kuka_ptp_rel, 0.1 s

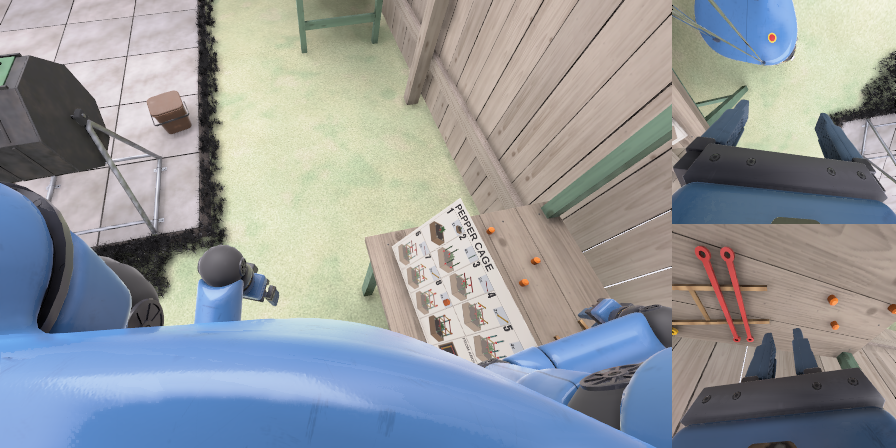R joints 60 6 97 7 -86 -20, 329 -600 861, 25 -19 -95, 63 77 1, 26. L joints 10 -35 143 0 -108 -10, 212 238 915, 0 0 -100, 0 100 0, 94. Torso joints 729. Base. Camera 91 12 1634, 43 9 -90, 19 -98 0

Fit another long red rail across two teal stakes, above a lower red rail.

R: PTP_REL {A1 1.65, A2 2.26, A3 -5.08, A4 -0.40, A5 2.16, A6 0.23}
